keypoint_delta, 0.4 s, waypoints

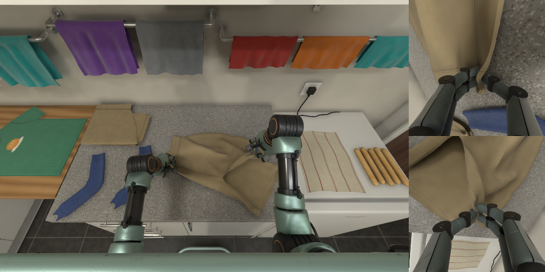R 205 627 368, -8 97 22, -38 -24 90, 0, tips 0 -7 144, 12 6 144, -12 6 147. L -151 735 371, 21 86 46, -37 50 -78, 0, tips 0 15 144, 12 -2 146, -12 -3 146. Base. Head 0 54. Camera 909, 0 81 58, 100 0 0

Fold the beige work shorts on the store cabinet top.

R505503460498499503509498506t500527483i500483491m500476486 L500501499502497506498501499t500473485i500523486m500522486
